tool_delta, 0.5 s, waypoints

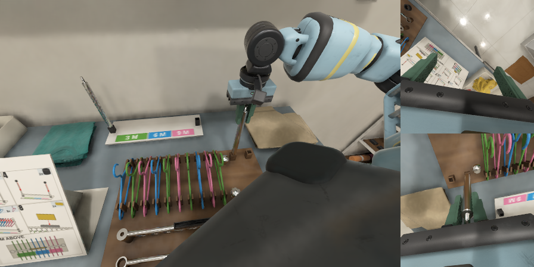R 131 314 354, 1 100 0, -99 1 -12, 18. L -467 76 -198, 0 100 0, -80 0 -61, 110. Base. Head -37 47. Camera 538, 0 73 68, 100 0 0

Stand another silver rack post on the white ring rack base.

R489505434500500500482 L500500500 B500500500
